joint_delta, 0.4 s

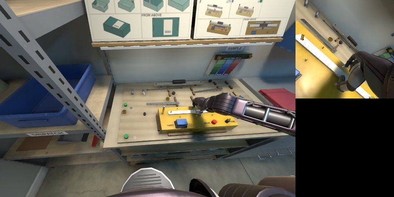R joints 93 83 -110 131 44 -59 63, 422 -291 95, 1 -5 -100, 100 -1 1, 16, tips 13 19 90, 14 58 91, 5 37 56, -8 35 50, -18 34 45. Torso joints 690. Base. Camera 128 -8 548, 66 -4 -75, -7 -100 0

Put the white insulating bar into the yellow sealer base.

R514506515508527483483502t501499500i500501500m500500502r500500502l500500501 B500500500
